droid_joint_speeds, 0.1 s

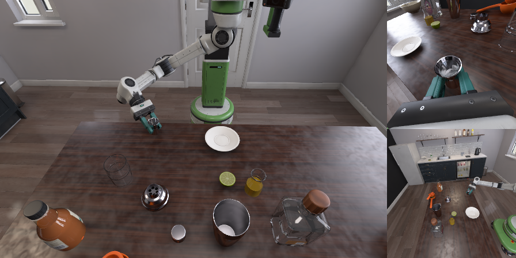R joints 105 58 -83 85 -67 70 -74, 732 -307 972, 63 58 -51, 68 -74 0, 33. Torso joints 430. Camera 1322 -110 1549, -71 -3 -70, -4 100 -1

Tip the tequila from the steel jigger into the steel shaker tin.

[-0.16, 0.17, 0.19, 0.22, 0.06, -0.17, 0.42, 1.00, -0.001]
